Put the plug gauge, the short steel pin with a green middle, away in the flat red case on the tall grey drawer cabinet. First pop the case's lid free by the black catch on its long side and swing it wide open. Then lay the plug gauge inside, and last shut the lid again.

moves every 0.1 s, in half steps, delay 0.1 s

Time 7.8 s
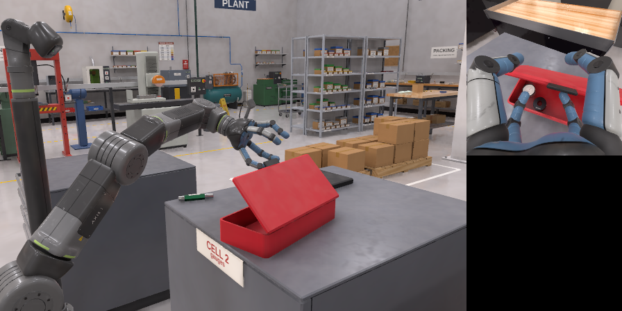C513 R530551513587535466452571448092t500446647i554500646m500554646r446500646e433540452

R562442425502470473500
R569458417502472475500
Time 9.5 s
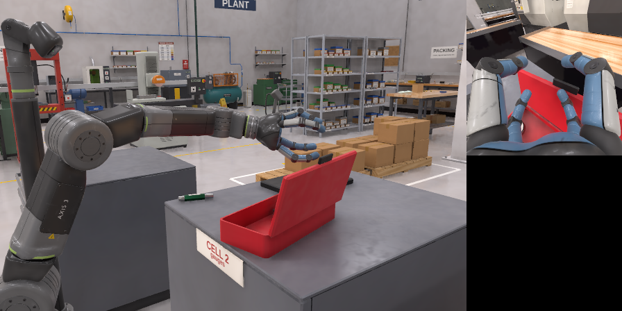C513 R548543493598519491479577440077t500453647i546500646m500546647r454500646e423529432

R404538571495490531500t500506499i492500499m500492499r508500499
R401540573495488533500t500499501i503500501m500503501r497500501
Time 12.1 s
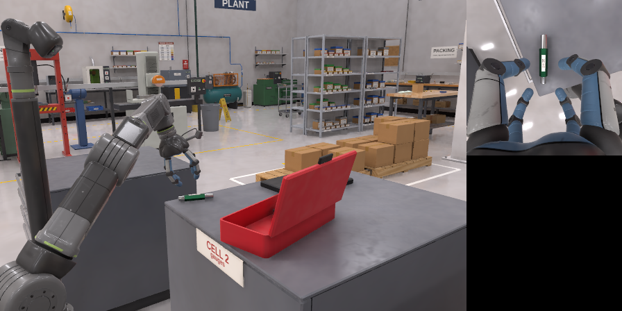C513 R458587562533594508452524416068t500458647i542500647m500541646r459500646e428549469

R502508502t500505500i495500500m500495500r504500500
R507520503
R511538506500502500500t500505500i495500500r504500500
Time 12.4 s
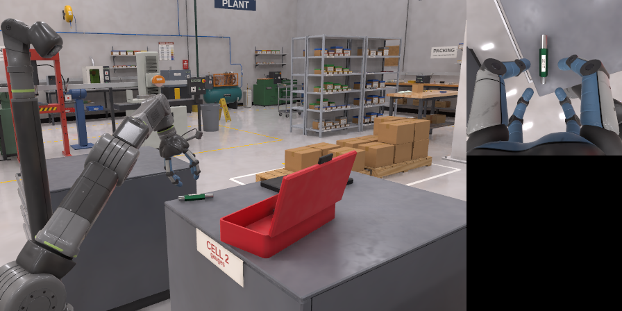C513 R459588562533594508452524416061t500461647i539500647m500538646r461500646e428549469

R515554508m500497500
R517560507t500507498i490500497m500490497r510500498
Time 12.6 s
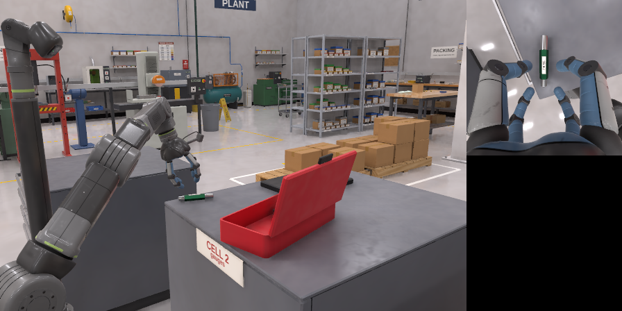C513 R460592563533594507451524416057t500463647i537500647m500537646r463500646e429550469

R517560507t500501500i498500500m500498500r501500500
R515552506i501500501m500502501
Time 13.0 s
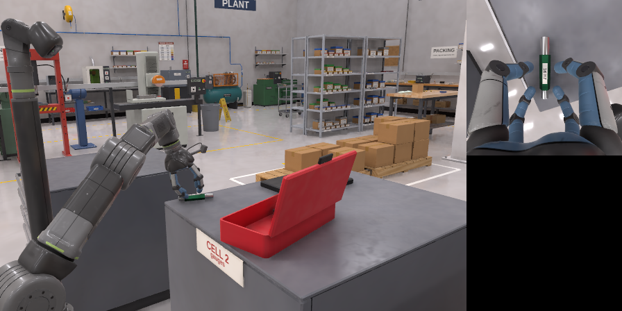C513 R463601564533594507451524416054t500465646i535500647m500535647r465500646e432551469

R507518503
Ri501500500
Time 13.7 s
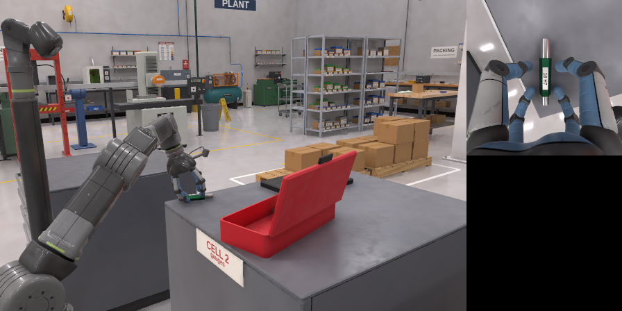C513 R463603564533594507451524416053t500466647i534500647m500534646r466500646e432552469

Rt500512500i487500500m500488500r512500500
Rt500509500i495500499m500491500r509500500
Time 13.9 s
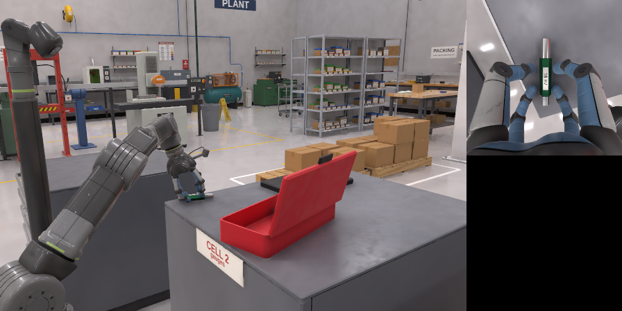C513 R463603564533594507451524416038t500474647i526500647m500528647r472500647e432552469

R500500500t500503498i494500497m500494498r506500498
Rt500506496i488500494m499488494r512501494
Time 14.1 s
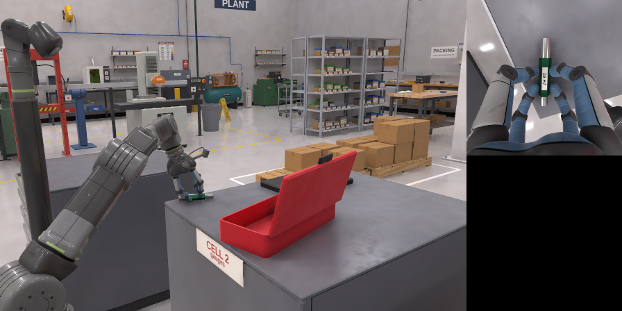C513 R463603564533594507451524416029t500479647i522500647m501524647r476499647e432552469

Rt500510494i482500491m499481490r519501490
Rt500509495i484500491m498482490r518502490
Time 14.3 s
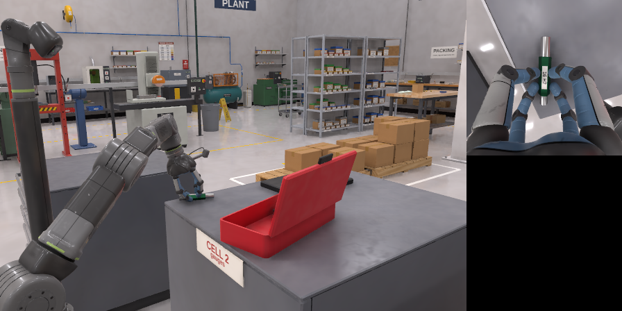C513 R463603564533594507451524416023t500482644i517500644m502520645r479498645e432552469

Rt500508497i488499495m497488495r514503494
Rt500508497i488498494m497486493r515503493
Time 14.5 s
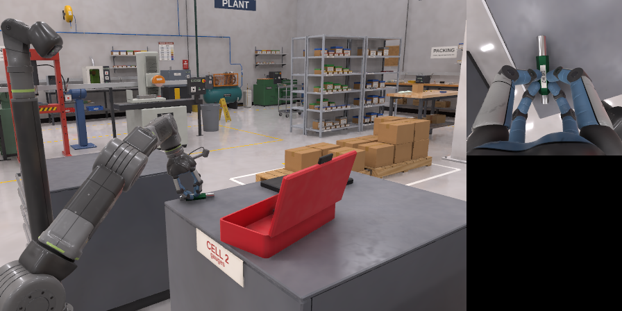C513 R463603564533594508451524416017t500484643i514502642m503517644r482497644e432552469

Ri487498494
hold
Rr515504492
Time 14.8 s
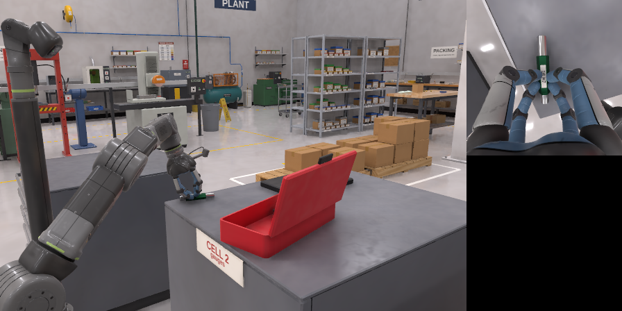C513 R463603564534594508451524416017t500484644i513502643m503517644r483496644e432552469

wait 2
R502494498
R505484493
R515462481500498500500
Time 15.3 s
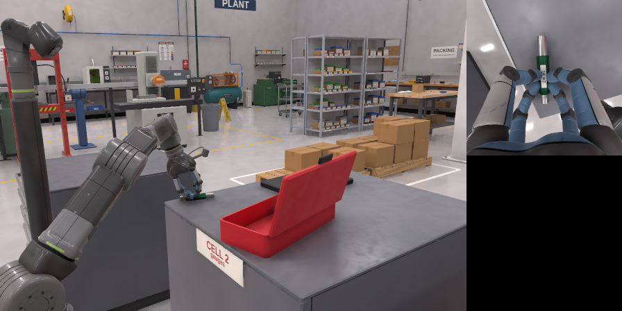C513 R463602564534594508451524416017t500484644i513502643m503517644r483496644e432552469

R527444467500496500500
R544432446500488500500
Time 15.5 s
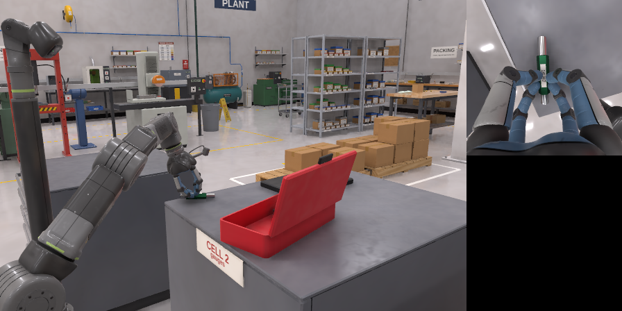C513 R465599563534594508452524416011t500488642i510502641m504515643r483496644e432550467

R559430427500480502500i493499496e510452427
R571434413500474500500e513446409
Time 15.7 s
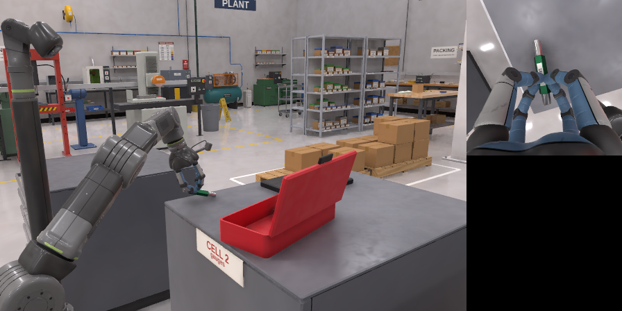C513 R468594558533594509454524414008t500490641i508500640m506514643r482496645e433547462

R577444406500470500500
R581454401500466500500
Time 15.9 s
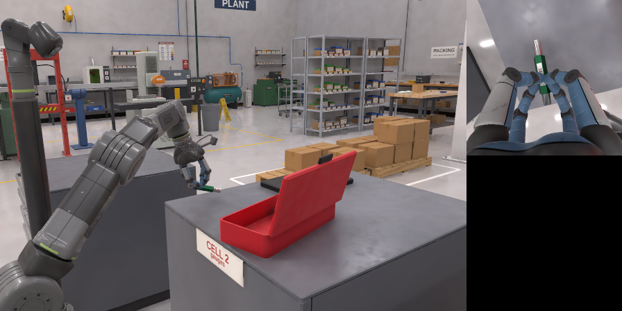C513 R474588551532594512461524411008t500490641i508500641m506514643r482496645e434542454

R582460399500466500500
R582466397500464500500
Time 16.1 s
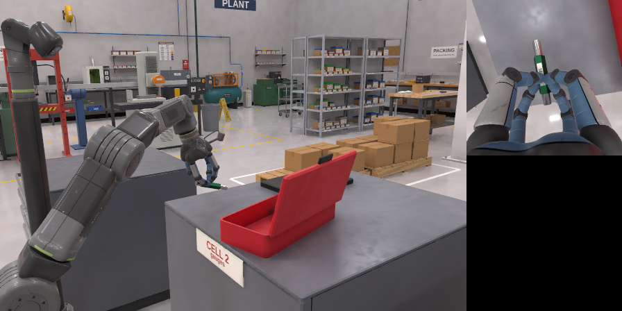C513 R481585543531594515470524408008t500490641i508500641m506514643r482496645e436539445

R584472395500466500500
R586480394500466500500
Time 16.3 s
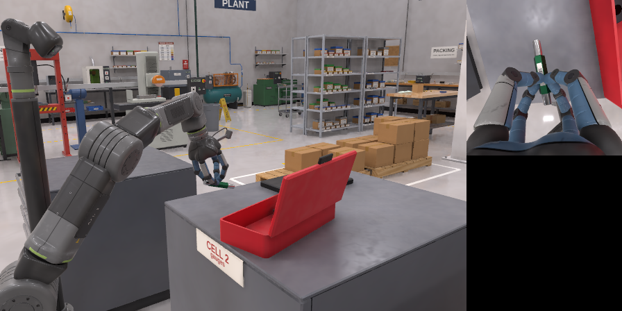C513 R488582535529594518480524405008t500490641i508500641m506514643r482496645e436537438

R586484394500466500500
R586494394500468500500e524504423
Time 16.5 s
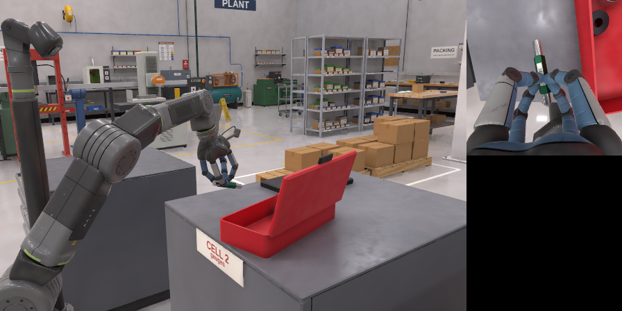C513 R495580526527594521489524404008t500490641i508500641m506514643r482496645e437536431

R586500394500470500500e530510426
R584512397500478500500
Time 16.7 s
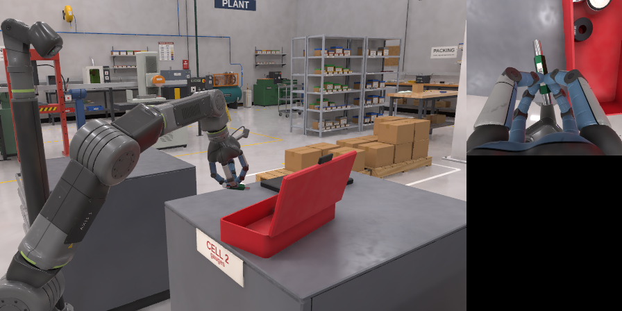C513 R502580517525594523498524403008t500490641i508500641m506514643r482496645e439536425

R580522399500486500500
R572534411
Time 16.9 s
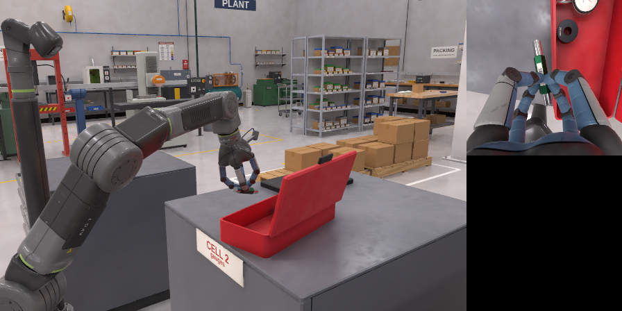C513 R509581509524594525505524403008t500490641i508500641m506514643r482496645e441537419

R564546420
R551556439
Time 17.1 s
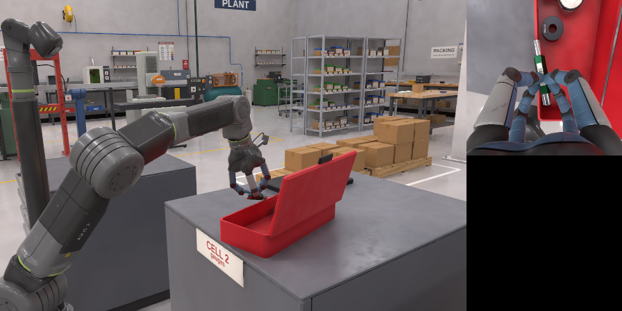C513 R515584501523594525506525403008t500490641i508500641m506514643r482496645e443539415

R539562453
R524564472
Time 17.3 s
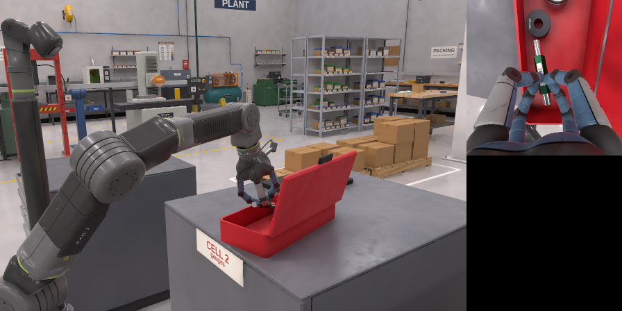C513 R519589496523594525506525403008t500490641i508500641m506514643r482496645e444540412

R515562481
R507552491
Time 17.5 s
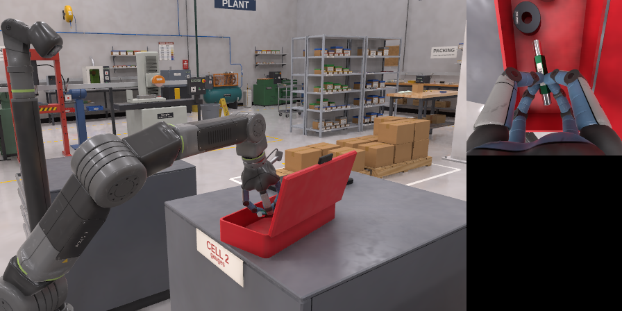C513 R521594494523594525506524403008t500490641i508500641m506514643r482496645e445540411

R503542493
R500528498
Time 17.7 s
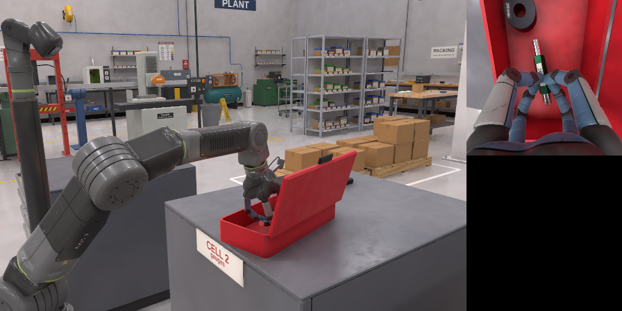C513 R522598493523594525506525403008t500490641i507501640m506514643r482497645e445541410

R500520498
R500512500r517503490
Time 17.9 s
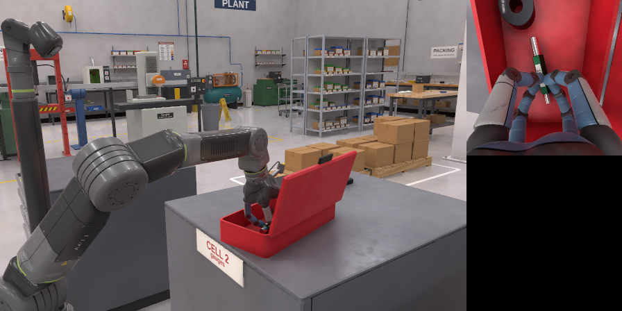C513 R522600493524594526506525403008t500490640i507501640m506514643r481497646e445541410

Rt500500501m497489493r516503490
Rt500494502i503499501m494496497r508503495
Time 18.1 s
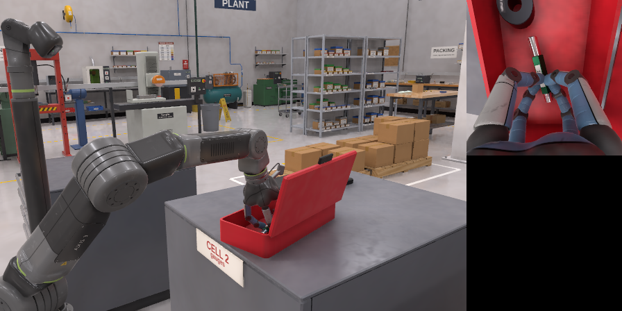C513 R522601493524594526506525403008t500491640i507501640m506514643r483496644e445541409

Rt500482505i517499505m494510501r493503500
Rt500478506i527499507m494520504r482503503
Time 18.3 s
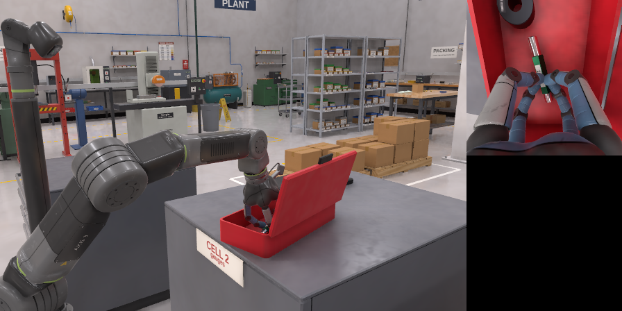C513 R522601493524594526506525403011t500488641i508501640m506515643r483496643e445541409

Rt500478505i525499506m497522504r480503504
Rt500485503m497517503r485502503
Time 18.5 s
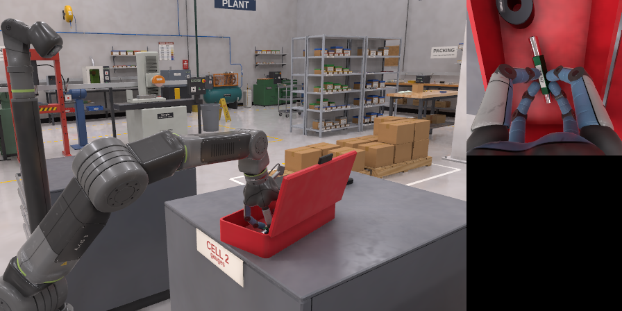C513 R522602493523594525506525403038t500472645i525500645m502526645r473499645e445541410

R500500500t500494501i507500501m498507501r494501501
Rt500499500m498504501r496501500
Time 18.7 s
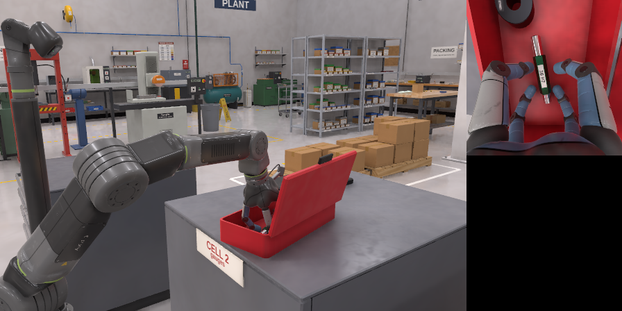C513 R522601493523594525506525403056t500463647i534500647m501535646r466499646e445541410

Rt500502500r496501501
Rm498503501
Rt500501500m498504501r496502501
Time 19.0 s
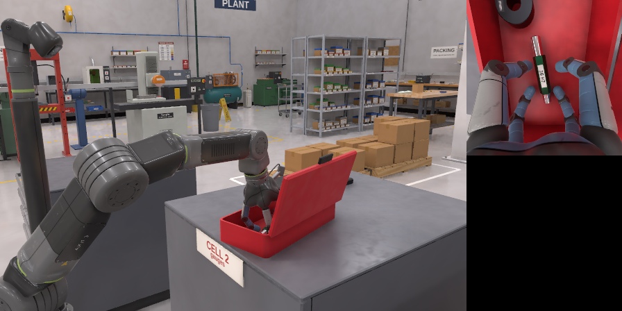C513 R522601493523594525506524403055t500464647i536500647m500535646r465500646e445541410

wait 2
R500492500
R500476500
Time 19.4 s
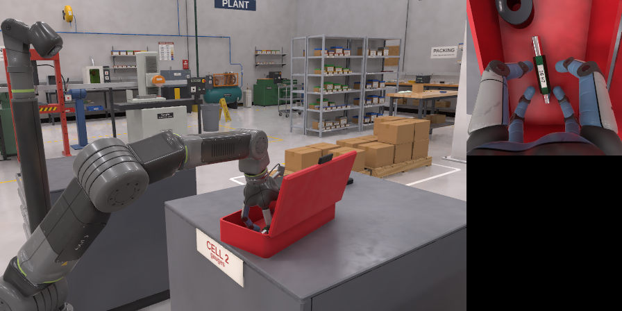C513 R522601493523594525506524403056t500464647i536500647m500536647r464500647e445541410

R502448500r497501500
R506420499502500498500t500497500i503500500m501501500r498499500
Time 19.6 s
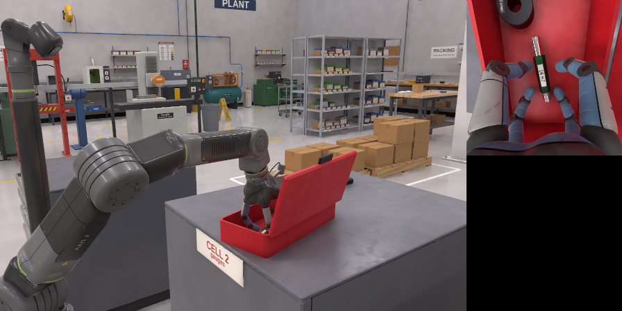C513 R522598493523594525506524403058t500464647i536500647m499538647r462501647e445541410

R513396496505504495500t500492500i508500500m501506500r494499500e496498501
R521382490512508490500t500491500i509500500m501507500r493499500e493496495
